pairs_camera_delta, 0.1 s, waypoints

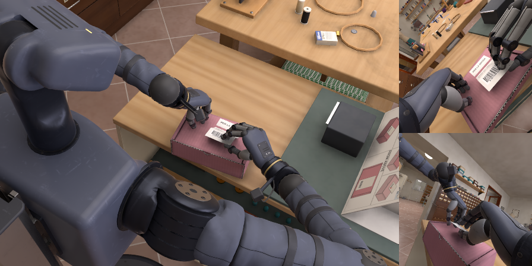R 74 18 1115, -65 -11 75, -15 -95 -27, 9, tips 15 30 124, 21 55 126, 4 53 126, -12 57 121, -28 55 110. L -5 -31 1190, -3 62 78, -70 55 -46, 15, tips 15 -32 124, 21 -62 125, 4 -61 125, -12 -62 122, -27 -65 109. Base. Camera 1800, 3 -62 -78

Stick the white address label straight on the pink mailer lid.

R: position x=+0 y=+2 z=-1 rotation rx=+0.3 ry=-0.5 rz=+1.7 grip=-9 thumb thumb_x=+1 thumb_y=+9 thumb_z=-2 index index_x=+0 index_y=-4 index_z=-1 middle middle_x=+0 middle_y=-2 middle_z=-1 ring ring_x=+0 ring_y=-7 ring_z=+0 little little_x=+0 little_y=-3 little_z=+0 | L: position x=-1 y=+2 z=+1 rotation rx=+0.0 ry=-0.4 rz=-0.6 grip=+1 thumb thumb_x=+0 thumb_y=-1 thumb_z=+0 index index_x=+0 index_y=+0 index_z=+0 middle middle_x=+0 middle_y=+0 middle_z=+0 ring ring_x=+0 ring_y=+0 ring_z=+0 little little_x=+0 little_y=+1 little_z=+0 | base forward=+0 left=+0 turn_left=+0.0
